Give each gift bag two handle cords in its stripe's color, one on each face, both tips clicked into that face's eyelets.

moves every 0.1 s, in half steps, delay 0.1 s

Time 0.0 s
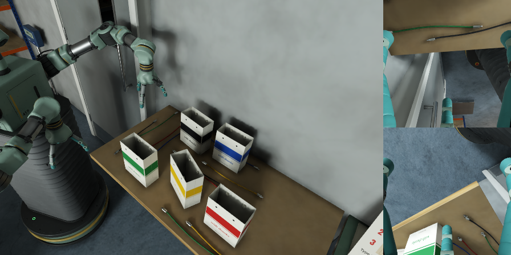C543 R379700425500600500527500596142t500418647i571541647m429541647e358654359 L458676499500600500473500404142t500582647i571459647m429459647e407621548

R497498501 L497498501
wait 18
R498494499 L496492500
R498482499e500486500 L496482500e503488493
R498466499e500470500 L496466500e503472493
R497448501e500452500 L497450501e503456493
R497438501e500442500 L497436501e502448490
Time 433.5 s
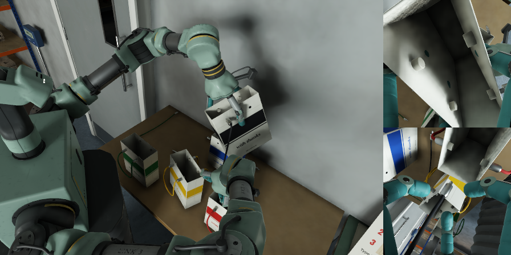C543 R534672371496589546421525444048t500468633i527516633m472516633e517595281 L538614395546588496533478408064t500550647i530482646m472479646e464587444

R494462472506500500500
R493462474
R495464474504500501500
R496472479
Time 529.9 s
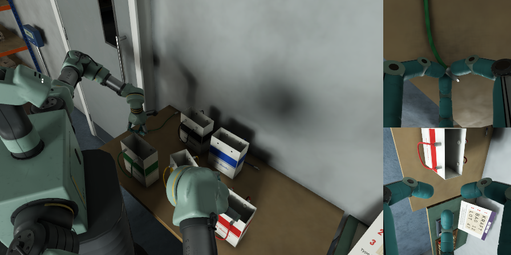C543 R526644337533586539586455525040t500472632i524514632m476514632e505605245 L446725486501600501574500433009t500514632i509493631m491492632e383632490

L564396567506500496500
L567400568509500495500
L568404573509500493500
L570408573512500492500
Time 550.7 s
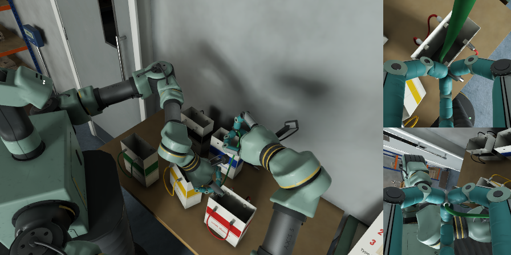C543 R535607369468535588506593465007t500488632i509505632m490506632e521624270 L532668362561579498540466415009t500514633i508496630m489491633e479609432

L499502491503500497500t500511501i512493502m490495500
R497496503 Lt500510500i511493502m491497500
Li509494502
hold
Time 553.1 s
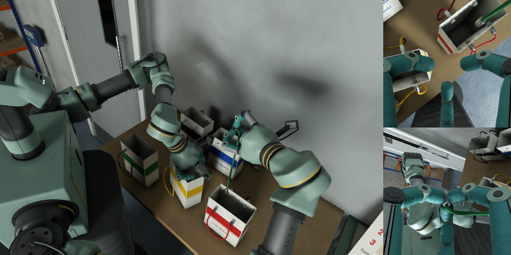C543 R535606370467534588504594465007t500488632i509505632m490506632e521625270 L516665378549587500563465430040t500529633i524486633m476486633e473606444

L459512639485460542500t500525513i522487512m479488512
L473510642488464545500t500525509i523487507m477487507
L486510641492470546500t500527504i520488502m479488502
L493508635494474547500t500517500
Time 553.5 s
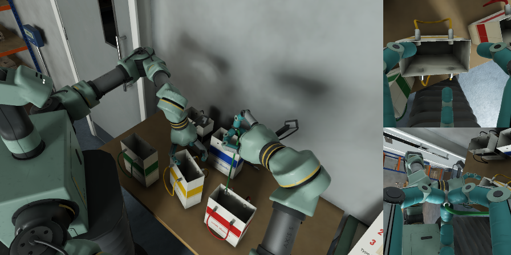C543 R535606370467534588504594465007t500488632i509505632m490506632e521625270 L509668402525597500584478451098t500556647i550471647m450472647e461611462

L498506613497478540500
L499502588499482530500
L498500553501490518500
L498498527
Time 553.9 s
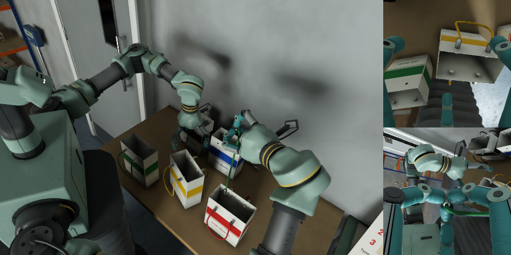C543 R535606370467534588504594465007t500488632i509505632m490506632e521625270 L508669421503600499593497463121t500569646i559466647m441466647e454611468

L496498509503498503500
hold
hold
hold
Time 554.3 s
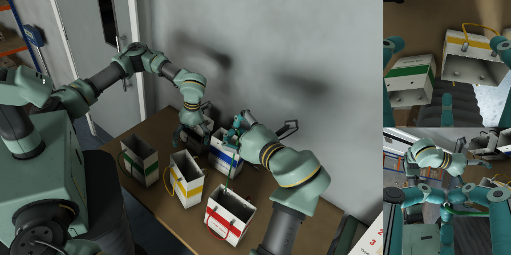C543 R535606370467534588504594465007t500488632i509505632m490506632e521625270 L508669424500600500593500464121t500569646i559465647m441466647e453610468

hold
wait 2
L497498497
hold
hold
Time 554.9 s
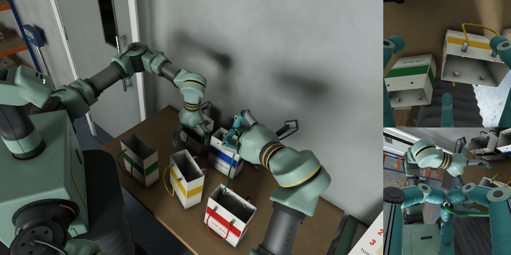C543 R535606370467534588504594465007t500488632i509505632m490506632e521625270 L508669423500600500593500464121t500569646i559465647m441466647e453610468

L498498499
hold
hold
B500499502
B500497507
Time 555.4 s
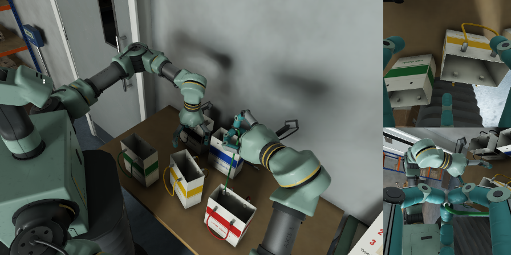C543 R535606370467534588504594465007t500488632i509505632m490506632e521625270 L508669423500600500593500464121t500569646i559465647m441466647e454610468

B499493516
B499488525
B499483535
B499479543
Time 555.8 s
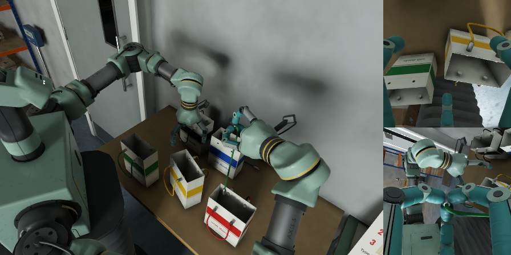C543 R534606374463535586506593465007t500488632i509505632m490506632e525625272 L505669426500600500595500469121t500569646i559465647m441466647e450610467

B499476551
L499498497 B499472559
B500469566
B499466572
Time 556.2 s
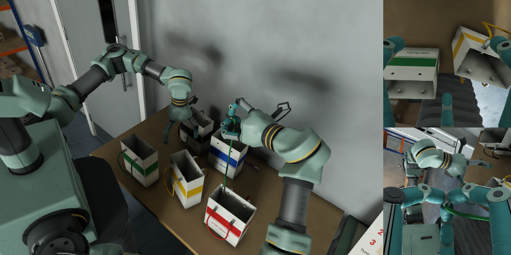C543 R532606383450534580511594466007t500488632i509505632m490506632e537625280 L495669430500600500599500483121t500569646i559465647m441466647e436610463

B500464577
B499462581
B500460585
B500459587
